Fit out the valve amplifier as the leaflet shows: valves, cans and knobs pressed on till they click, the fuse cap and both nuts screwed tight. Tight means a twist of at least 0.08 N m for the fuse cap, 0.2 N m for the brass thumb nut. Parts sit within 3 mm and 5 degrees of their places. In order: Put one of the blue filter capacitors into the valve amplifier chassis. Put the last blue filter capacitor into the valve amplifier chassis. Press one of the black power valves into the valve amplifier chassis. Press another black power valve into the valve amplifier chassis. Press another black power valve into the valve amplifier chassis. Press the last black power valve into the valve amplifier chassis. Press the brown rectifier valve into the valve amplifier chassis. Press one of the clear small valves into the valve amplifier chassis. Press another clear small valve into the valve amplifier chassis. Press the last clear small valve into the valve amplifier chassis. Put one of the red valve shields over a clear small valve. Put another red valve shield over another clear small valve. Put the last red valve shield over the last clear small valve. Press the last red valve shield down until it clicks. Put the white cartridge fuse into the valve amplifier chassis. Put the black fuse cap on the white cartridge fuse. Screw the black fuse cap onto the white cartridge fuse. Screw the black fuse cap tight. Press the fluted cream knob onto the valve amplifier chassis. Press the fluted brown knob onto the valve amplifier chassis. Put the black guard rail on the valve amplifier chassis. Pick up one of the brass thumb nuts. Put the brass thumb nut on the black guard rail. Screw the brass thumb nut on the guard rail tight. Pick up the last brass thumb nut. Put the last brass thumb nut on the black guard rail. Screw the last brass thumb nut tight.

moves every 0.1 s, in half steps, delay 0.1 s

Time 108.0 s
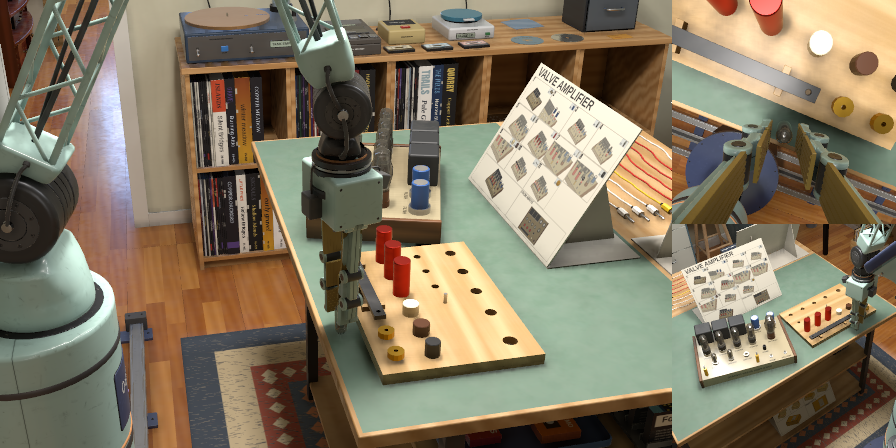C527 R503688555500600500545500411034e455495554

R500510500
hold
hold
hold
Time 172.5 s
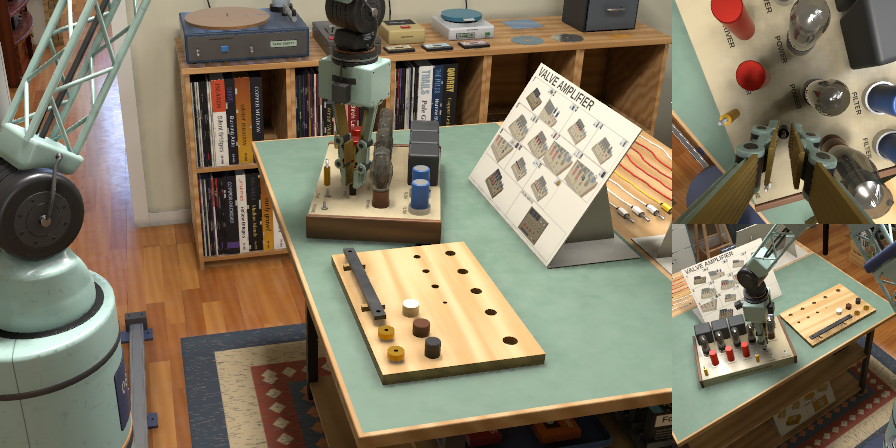C527 R511675663500600500585500448015e450504611

R500434500
R500414500
R500404500
R501410490
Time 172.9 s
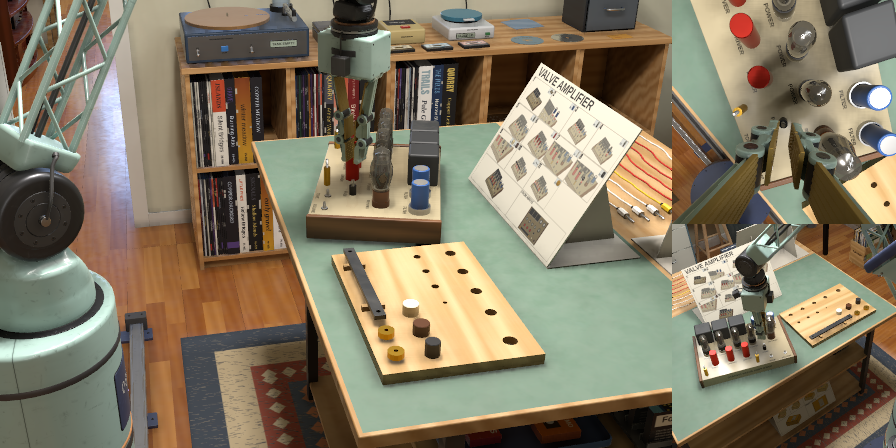C527 R510658663501600500585500448015e441498604

R506428477
R512456449499498503500
R517474421499494503500
R522492404498492501500
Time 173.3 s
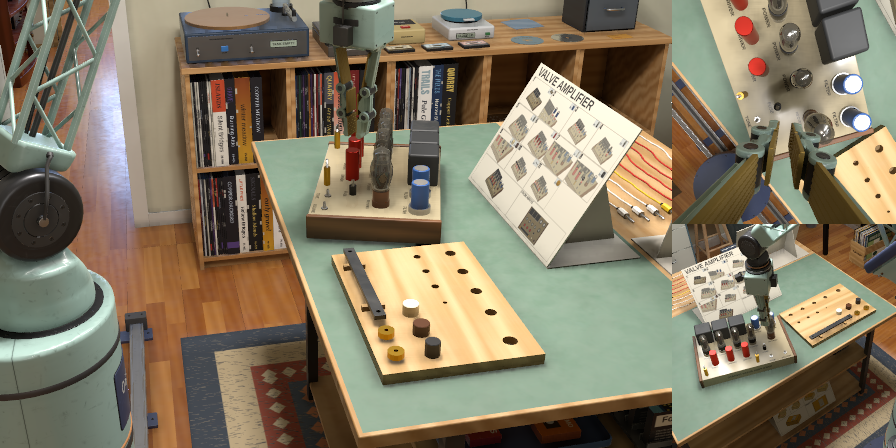C527 R513647653500600501586500449015e437493594

R521506397498490501500
R522516396497488499500
R524520395497486499500
R521524397497486499500
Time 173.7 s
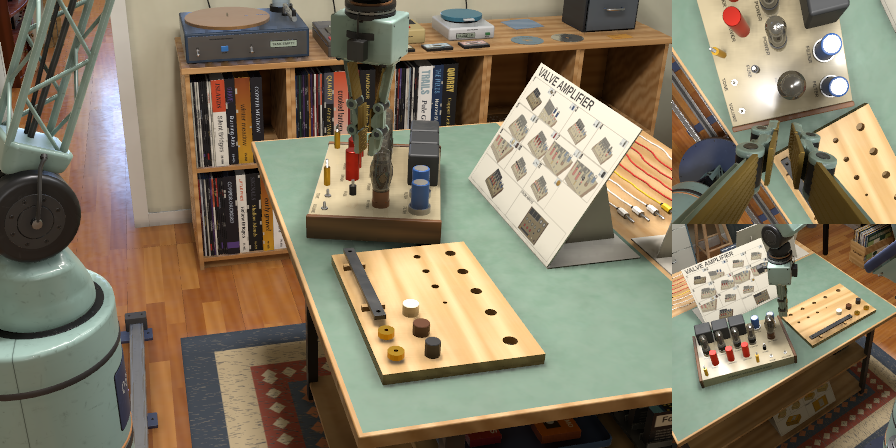C527 R517649631500600502590501457015e437491584

R524528398496488498500
R521526397494488499500
R521526397494488499522
R522528399494488499500
